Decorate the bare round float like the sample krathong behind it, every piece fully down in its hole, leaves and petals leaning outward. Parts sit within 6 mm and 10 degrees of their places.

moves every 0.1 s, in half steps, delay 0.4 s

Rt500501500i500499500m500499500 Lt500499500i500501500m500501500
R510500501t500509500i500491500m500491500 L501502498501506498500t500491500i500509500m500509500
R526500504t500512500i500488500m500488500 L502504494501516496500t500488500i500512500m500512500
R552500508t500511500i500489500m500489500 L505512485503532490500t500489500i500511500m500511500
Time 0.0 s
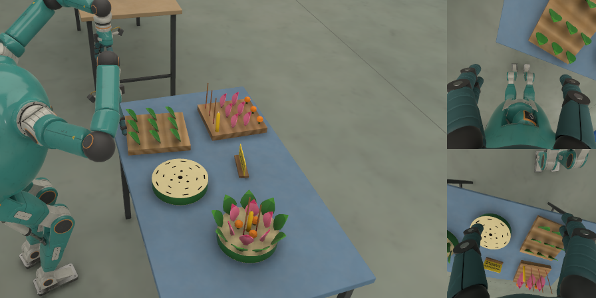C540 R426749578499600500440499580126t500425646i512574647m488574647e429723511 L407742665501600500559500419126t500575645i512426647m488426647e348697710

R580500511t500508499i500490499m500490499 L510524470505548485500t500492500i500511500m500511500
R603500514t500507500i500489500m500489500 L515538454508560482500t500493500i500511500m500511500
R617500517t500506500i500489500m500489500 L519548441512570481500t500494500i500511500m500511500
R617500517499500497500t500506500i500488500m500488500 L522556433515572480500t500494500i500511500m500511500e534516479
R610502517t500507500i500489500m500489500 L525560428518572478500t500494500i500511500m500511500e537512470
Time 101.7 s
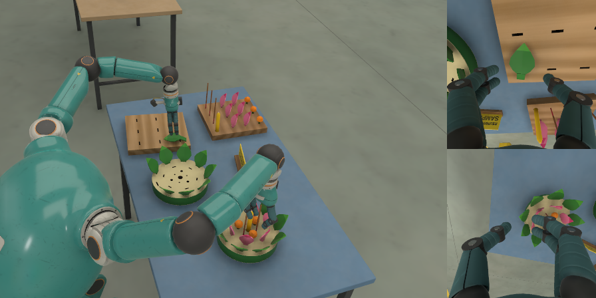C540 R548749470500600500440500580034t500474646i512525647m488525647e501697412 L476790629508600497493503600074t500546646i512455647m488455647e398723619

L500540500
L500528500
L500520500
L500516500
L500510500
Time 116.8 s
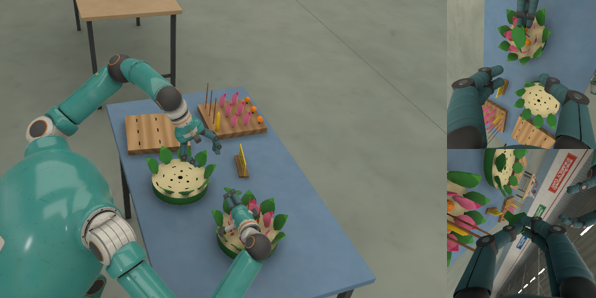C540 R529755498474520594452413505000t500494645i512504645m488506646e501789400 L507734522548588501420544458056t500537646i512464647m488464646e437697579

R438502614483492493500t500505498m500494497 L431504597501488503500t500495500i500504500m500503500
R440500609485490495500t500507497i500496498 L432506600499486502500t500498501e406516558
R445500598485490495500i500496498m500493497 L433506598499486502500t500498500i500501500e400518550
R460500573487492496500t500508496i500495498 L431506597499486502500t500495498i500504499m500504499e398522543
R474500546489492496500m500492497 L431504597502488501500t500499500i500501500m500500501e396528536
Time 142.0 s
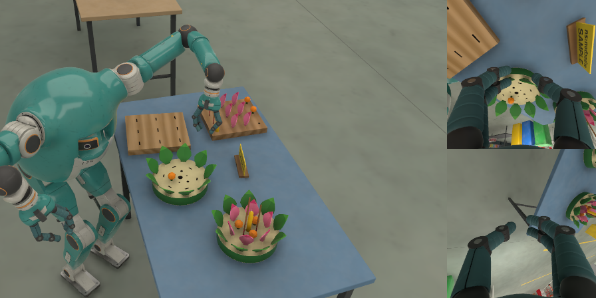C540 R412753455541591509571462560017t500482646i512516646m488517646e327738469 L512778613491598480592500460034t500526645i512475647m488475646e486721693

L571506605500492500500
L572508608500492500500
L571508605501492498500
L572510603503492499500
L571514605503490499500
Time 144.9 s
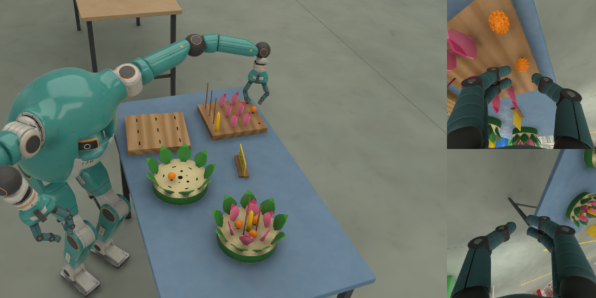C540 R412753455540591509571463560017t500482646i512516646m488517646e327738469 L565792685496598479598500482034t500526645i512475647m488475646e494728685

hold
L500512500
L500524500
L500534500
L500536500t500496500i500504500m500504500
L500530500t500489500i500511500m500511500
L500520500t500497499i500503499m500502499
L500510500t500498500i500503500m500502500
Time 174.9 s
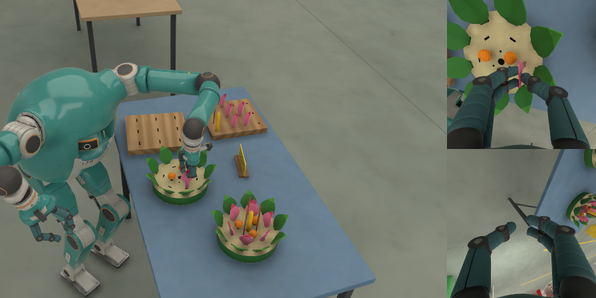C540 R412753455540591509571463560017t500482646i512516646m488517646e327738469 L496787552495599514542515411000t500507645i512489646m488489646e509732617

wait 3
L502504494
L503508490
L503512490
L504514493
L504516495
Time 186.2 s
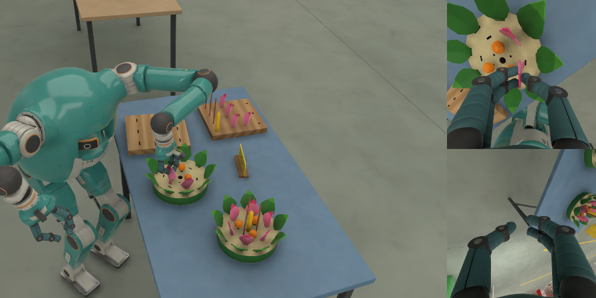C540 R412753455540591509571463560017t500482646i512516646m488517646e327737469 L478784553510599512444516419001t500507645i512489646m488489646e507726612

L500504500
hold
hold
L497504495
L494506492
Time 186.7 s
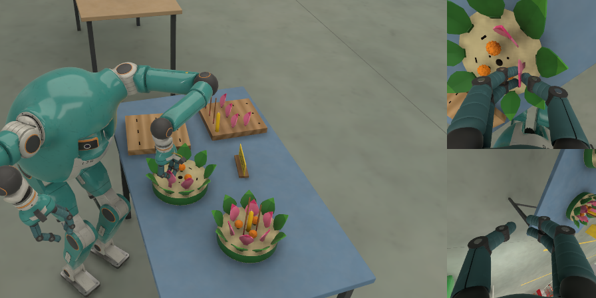C540 R412753455540591509571463560017t500482646i512516646m488517646e327737469 L478789553510599512444516419001t500507645i512489646m488489646e507729612

L494510492
L496512492
L497516495
L498516499t500494497i500505498m500505498
L500512500t500498499i500502499m500502499
Lt500501500i500499500m500499500
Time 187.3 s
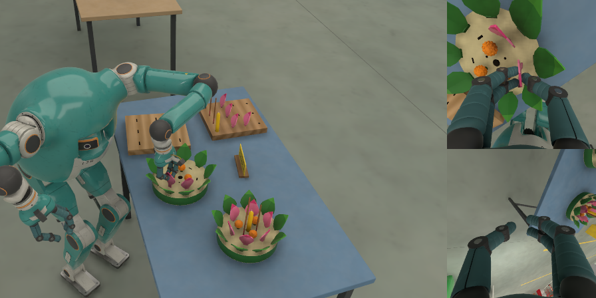C540 R412753455540591509571463560017t500482646i512516646m488517646e327737469 L477790552510599512444516419001t500507645i512489646m488489646e507730610

Lt500502500i500498500m500498500
Lt500503500i500496500m500496500
Lt500504500i500495500m500495500
Lt500507500i500495500m500495500
Lt500506500i500498500m500498500
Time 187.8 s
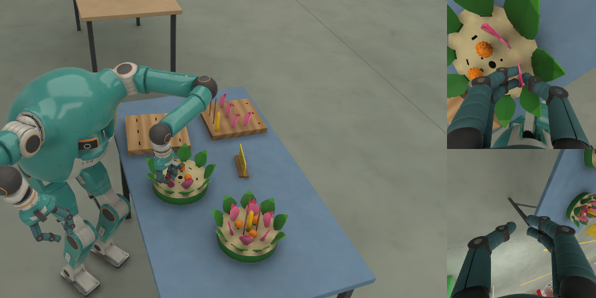C540 R412753455540591509571463560017t500482646i512516646m488517646e327737469 L477794551510599512444516419002t500508645i512489646m488489646e507731609

Li500500501m500500501
L497488497m500500501
L496472494t500501500
L496458494498496499500
L496452499498488499500
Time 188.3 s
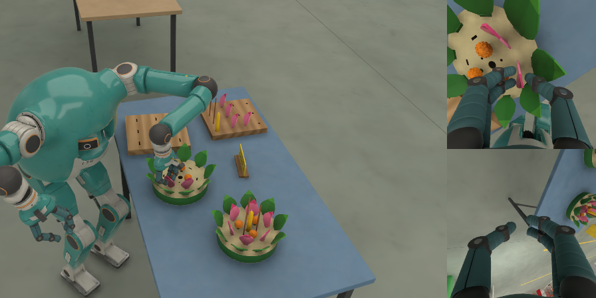C540 R412753455540591509571463560017t500482646i512516646m488517646e327737469 L477794551510599512444516419015t500515645i512483646m488483646e507731609

L515458519496470501500
L538472546493450502500
L558484573492438504500
L572490590492436506500e519488630
L575494598494438506500
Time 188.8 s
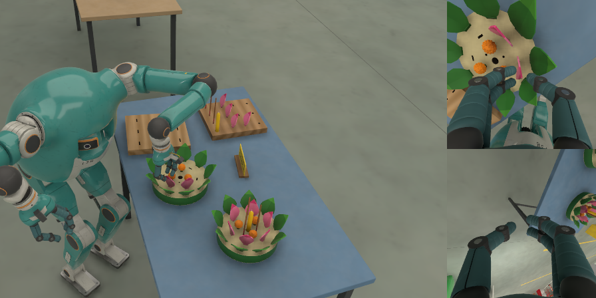C540 R412753455540591509571463560017t500482646i512516646m488517646e327737469 L476787550510599511446515417016t500517645i512484647m488483647e506727609

L577494599496442505500
L576496596498446506500
L578498597498446506500
L578500597499448504500
L578500597501450504500
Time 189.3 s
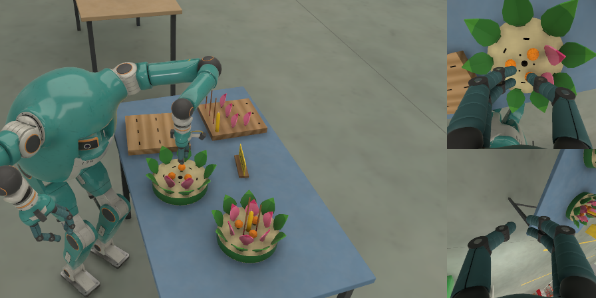C540 R412753455541591509571462560017t500482646i512516646m488517646e327737469 L490781567502600507492508401016t500517645i512484647m488483647e510724638

L576500596500450506500
L578500597502450507500
L578500597503450505500
L578500597503450505500
L578502597504450508500
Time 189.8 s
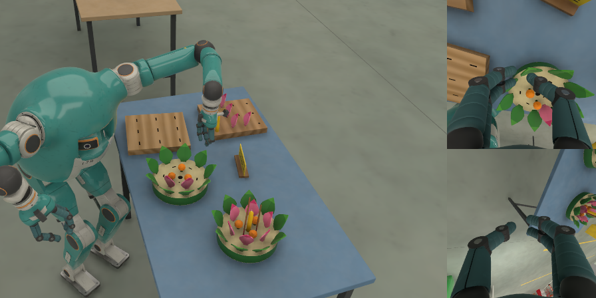C540 R412753455541591509571462560017t500482646i512516646m488517646e327737469 L510780594494600504542506409016t500517645i512484647m488483647e504724668

L578502597506450508500
L578502597506448508500
L578504597506446508500
L578506597508444509500
L578506597510440509500e525508468
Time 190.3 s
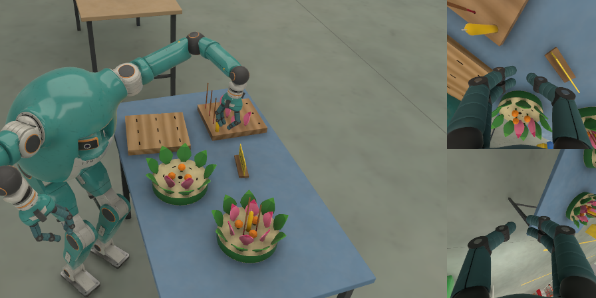C540 R412753455541591509571462560017t500482646i512516646m488517646e327737469 L533780624486599500581512443016t500517645i512484647m488483647e495724683

L568508583511442510500
L558506567511444510500
L540512546510456509500
L520516523506470506500
L506514508506484502500
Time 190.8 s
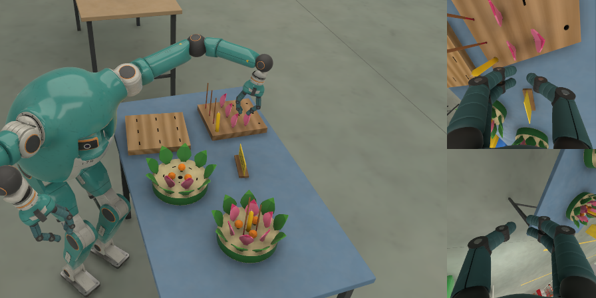C540 R412753455540591509571463560017t500482646i512516646m488517646e327738469 L553782651477597496597523492016t500517645i512484647m488483647e497726681

hold
hold
hold
hold
hold
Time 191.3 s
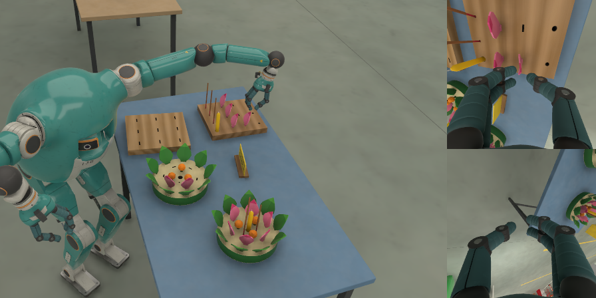C540 R412753455540591509571463560017t500482646i512516646m488517646e327738469 L562784662472596493591529528016t500517645i512484647m488483647e504730671

hold
L496514499
L495530496
L490540497
L489542494t500497501i500505500m500505500
L490534497t500496501i500506500
L492522498t500495500i500506500m500506500
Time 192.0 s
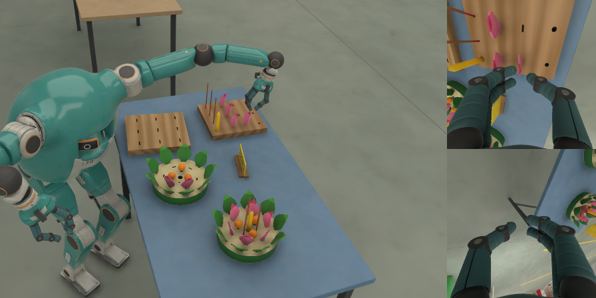C540 R412753455540591509571463560017t500482646i512516646m488517646e327738469 L561786662472596494592528529016t500517645i512484647m488483647e503730672

L496512499t500494500i500500499m500501500
Lt500494499
L502504501t500494499
L500504500t500499499i500502499m500503499
Lt500497498i500505499m500506498
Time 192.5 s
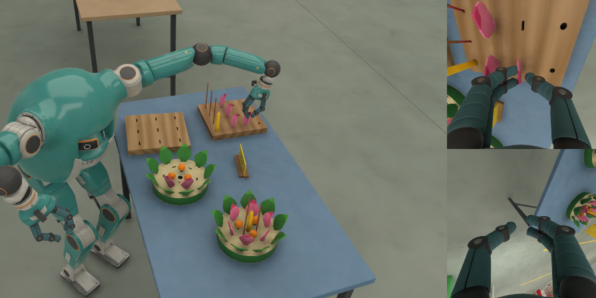C540 R412753455540591509571463560017t500482646i512516646m488517646e327738469 L559794661472596494592528528011t500514646i512487647m488486647e502732675

Lt500494497i500508498m500509497
Lt500491496i500509497m500510496
hold
L502498501
L502484501
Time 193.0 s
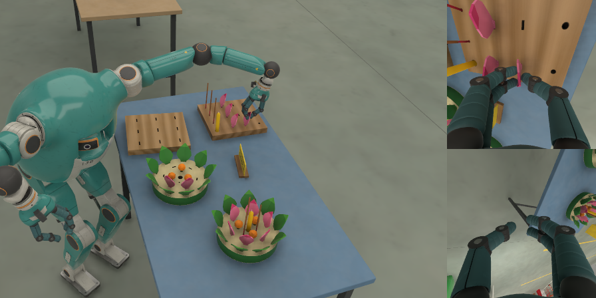C540 R412753455540591509571463560017t500482646i512516646m488517646e327738469 L559796661472596494592528528004t500508645i512487646m488487647e502732676

L500466500
L497448497m500508497
L494438487500504500500
L477440461501508498500
L459444432499510496500
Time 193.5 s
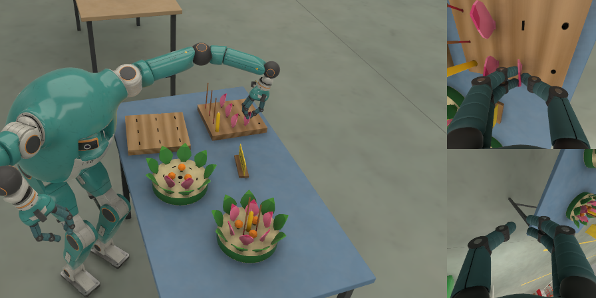C540 R412753455540591509571463560017t500482646i512516646m488517646e327738469 L559795661472596494592528528001t500506644i512489646m488489646e502732676

L447454411499512496500
L440462401499512497500
L437470396499510497500
L438474394499510497500
L438476394499510497500e511490478
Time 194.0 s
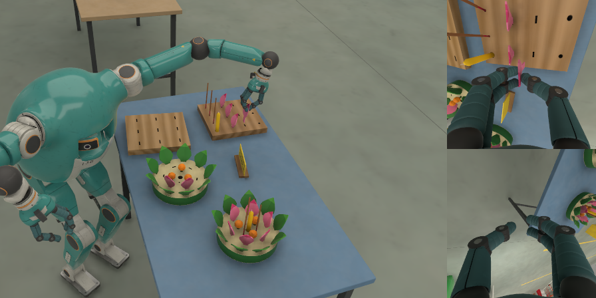C540 R412753455540591509571463560017t500482646i512516646m488517646e327738469 L554780653474596495593526524000t500506644i512489646m488489646e498726679

L436478393501510498500e517490468
L436480393501510498500e519490460
L436484391499510497500
L438486392499510496500
L438490394501510496500
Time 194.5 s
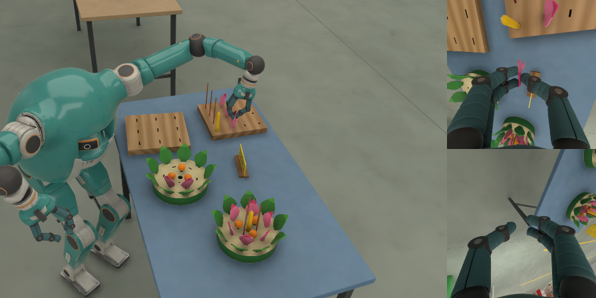C540 R412753455540591509571463560017t500482646i512516646m488517646e327737469 L538771625478597497596522514000t500506644i512489646m488489646e498723678

L438494394501510498500
L438500394499512497500
L439514396499512496500e517496415
L443528404499512496500
L458550430501510498500
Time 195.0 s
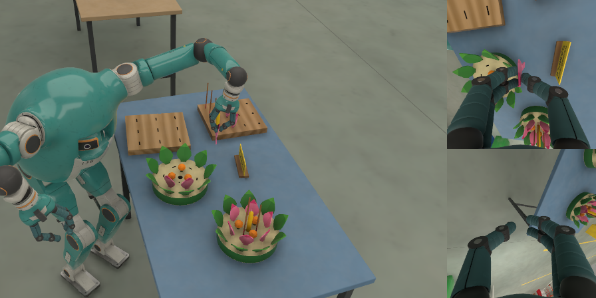C540 R412753455540591509571463560017t500482646i512516646m488517646e327737469 L521767595481598500598519505000t500506644i512489646m488489646e505722663

L476566458501508498500
L491562482
L497544495498502499500
L500524500
L500508500
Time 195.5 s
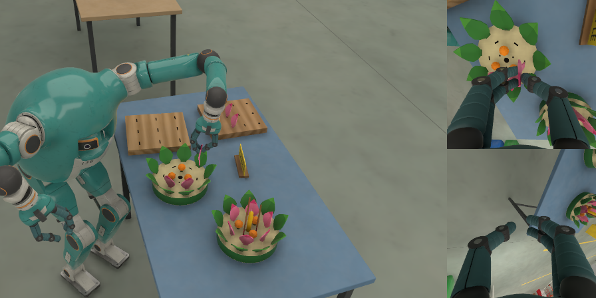C540 R412753455540591509571463560017t500482646i512516646m488517646e327737469 L506773569485599503599516494000t500506644i512489646m488489646e510723641

hold
hold
hold
hold
Li500508497m500507498
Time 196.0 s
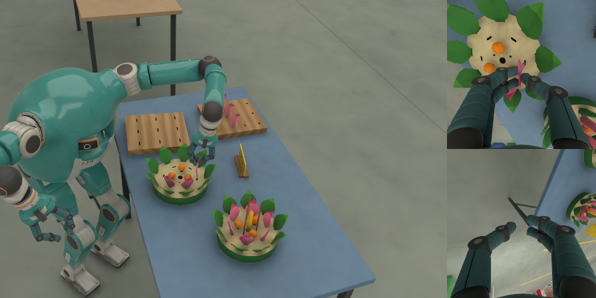C540 R412753455540591509571463560017t500482646i512516646m488517646e327738469 L505783566485599503599515492000t500506644i512489646m488489646e511727639

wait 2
L500506500
L502514501
L502518501
L500518500
L498520499
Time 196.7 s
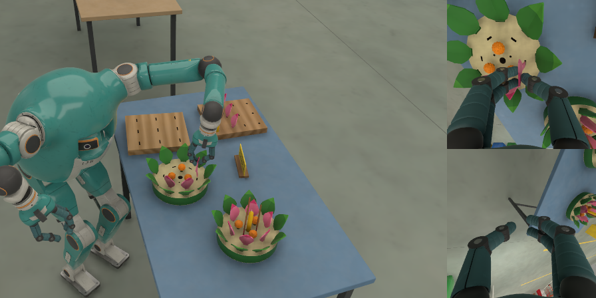C540 R412753455540591509571463560017t500482646i512516646m488517646e327738469 L505783566485599503599515492000t500506644i512489646m488489647e511727639

L500520500
L500514500
hold
hold
hold
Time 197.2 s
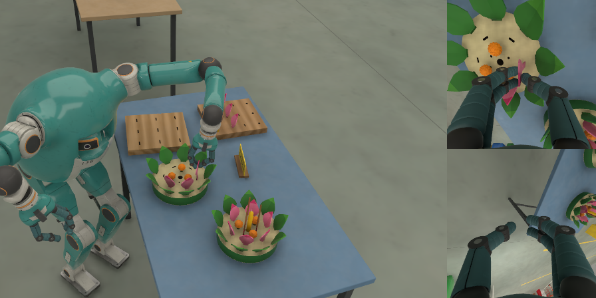C540 R412753455540591509571463560017t500482646i512516646m488517646e327738469 L505787566485599503599515492000t500506644i512489646m488489647e511729640

L504500499
L511504497
L511508497
L509512499
L504518499
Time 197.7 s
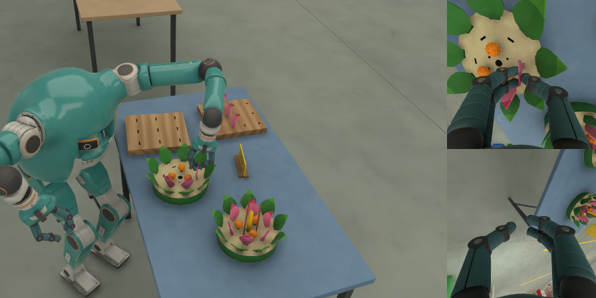C540 R412753455540591509571463560017t500482646i512516646m488517646e327738469 L505789566485599503599515492000t500506644i512489646m488489647e511730639

L502520501t500494497i500506498m500505498
L500514500t500498499i500502499m500502499
L500506500t500501500i500499500m500499500
Lt500502500i500497500m500498500
Lt500503500i500496500m500496500
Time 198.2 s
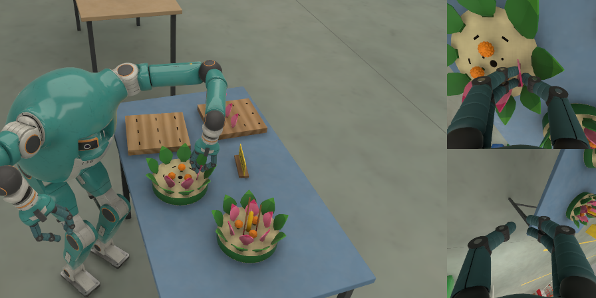C540 R412753455540591509571463560017t500482646i512516646m488517646e327738469 L507792566485599503599515492001t500507644i512489646m488489647e511731639

Lt500504500i500496500m500495500
Lt500507500i500495500
Lt500506501i500498501m500498500
Lt500505501
L504486499
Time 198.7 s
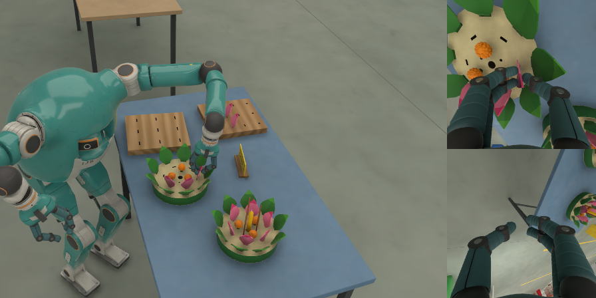C540 R412753455540591509571463560017t500482646i512516646m488517646e327738469 L507794566485599503599515492005t500509645i512487646m488487647e512732639

L509468499
L514452509499498502500
L518444523499496502500
L522448555499492502500e490472556
L525460590499490504500e484474589
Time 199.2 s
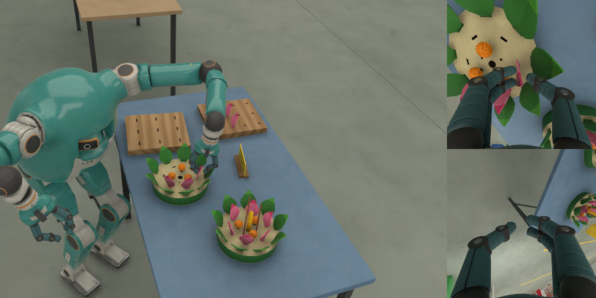C540 R412753455540591509571463560017t500482646i512516646m488517646e327738469 L508792566485599503599515492016t500517646i512483647m488483647e511732639

L528470614501490504500
L528476622501490504500
L527478624501490504500
L527480624501490504500
L527482624501492503500
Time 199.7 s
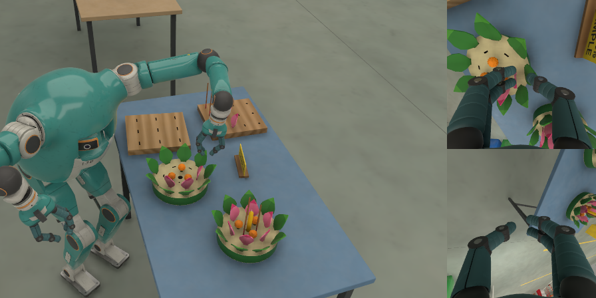C540 R412753455541591509571462560017t500482646i512516646m488517646e327738469 L514779581483599500599517498017t500517646i512483647m488483647e509725651

L529482625499492502500
L529482625499492504500
L530486623501492504500
L530488623501492503500
L529490625501492503500
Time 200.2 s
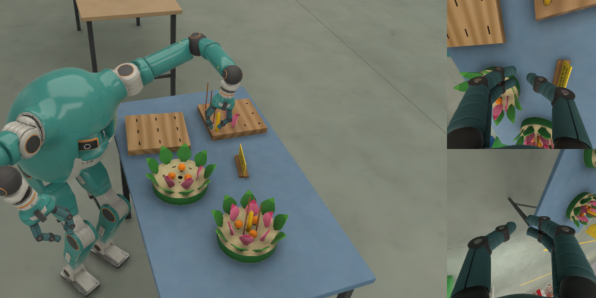C540 R412753455541591509571462560017t500482646i512516646m488517646e327738469 L520774612480598499598520506017t500517646i512483647m488483647e498723678

L528492627501490503500e459496535
L529492625501490503500e468502527
L529496625501492503500
L528502627501492503500
L527512624503490505500
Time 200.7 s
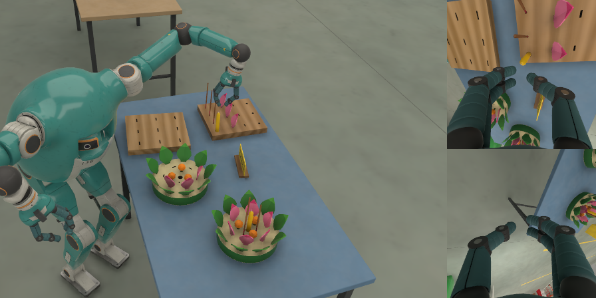C540 R412753455541591509571462560017t500482646i512516646m488517646e327738469 L528770650477597496596523515017t500517646i512483647m488483647e483720695

L524522621503488505500
L518542594501490503500
L511560564501492503500
L502560532
L497550510
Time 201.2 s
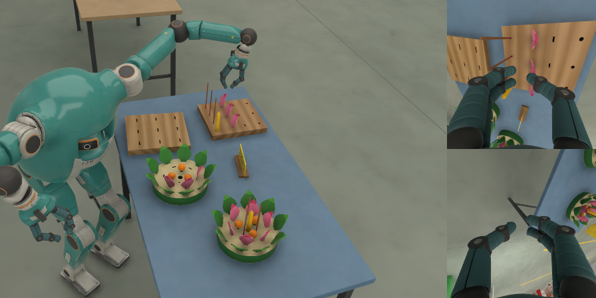C540 R412753455541591509571463560017t500482646i512516646m488517646e327738469 L535770684473596494593527524017t500517646i512483647m488483647e477720699

L496530499
hold
hold
hold
hold
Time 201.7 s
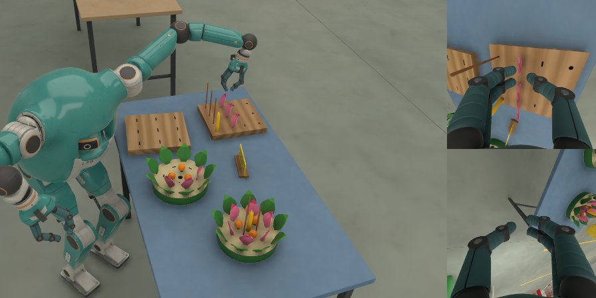C540 R412753455540591509571463560017t500482646i512516646m488517646e327738469 L536783697471596494591529528017t500517646i512483647m488483647e478721699

hold
L500500500
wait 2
L496514499
L491528495
L487538496e493506508
L487542496t500496500i500505500m500504500
L490534497t500495500m500505500
L494522498t500495500i500506500m500505500
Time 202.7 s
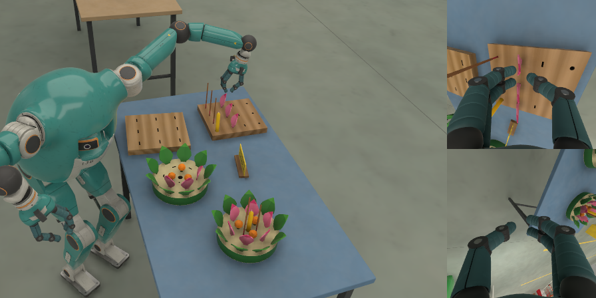C540 R412753455540591509571463560017t500482646i512516646m488517646e327738469 L535786696472596494592529528017t500517646i512483647m488483647e478721699

L498510499t500495500i500506500m500505500
L500506500t500495500i500501500m500501500
L500504500t500495500i500500499
L500504500i500503499m500502499
Lt500497498i500506498m500505498
